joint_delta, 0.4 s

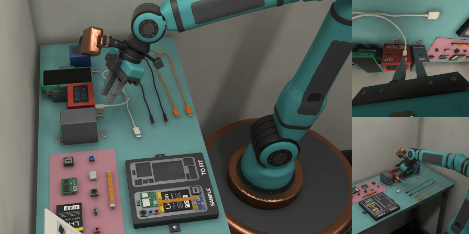R joints 24 -17 124 17 44 -33, 552 -172 918, 53 -1 -85, 1 100 -1, 23. Camera 940 726 1806, -40 -59 -70, -85 52 5

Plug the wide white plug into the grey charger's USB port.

R534499499620594222503
